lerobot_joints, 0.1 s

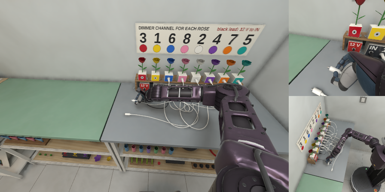R joints 78 56 -97 102 45 -38 110, 574 -167 65, 18 61 -77, 89 -43 -13, 1, tips 15 29 90, 15 48 92, 6 37 55, -8 34 50, -18 34 45. Torso joints 638. Base. Camera 127 -35 544, 67 -29 -68, -39 -92 0
{"j1.pos": 77.9, "j2.pos": 56.4, "j3.pos": -97.4, "j4.pos": 101.9, "j5.pos": 44.6, "j6.pos": -37.8, "j7.pos": 109.8, "grip.pos": 1, "thumb_x.pos": 14.6, "thumb_y.pos": 29.2, "thumb_z.pos": 89.9, "index_x.pos": 15.3, "index_y.pos": 48.0, "index_z.pos": 91.5, "middle_x.pos": 5.7, "middle_y.pos": 36.6, "middle_z.pos": 54.6, "ring_x.pos": -8.5, "ring_y.pos": 34.0, "ring_z.pos": 49.6, "little_x.pos": -18.1, "little_y.pos": 33.6, "little_z.pos": 44.8, "t1.pos": 637.6, "forward.pos": 0.0, "left.pos": 0.0, "turn_left.pos": 0.0}

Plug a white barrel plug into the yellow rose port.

{"j1.pos": 79.4, "j2.pos": 59.2, "j3.pos": -95.6, "j4.pos": 100.7, "j5.pos": 51.7, "j6.pos": -39.7, "j7.pos": 111.4, "grip.pos": 0, "thumb_x.pos": 15.7, "thumb_y.pos": 39.7, "thumb_z.pos": 84.4, "index_x.pos": 17.4, "index_y.pos": 36.5, "index_z.pos": 85.1, "middle_x.pos": 5.7, "middle_y.pos": 37.1, "middle_z.pos": 53.5, "ring_x.pos": -8.5, "ring_y.pos": 35.1, "ring_z.pos": 47.6, "little_x.pos": -17.9, "little_y.pos": 34.2, "little_z.pos": 43.2, "t1.pos": 637.6, "forward.pos": 0.0, "left.pos": 0.0, "turn_left.pos": 0.0}
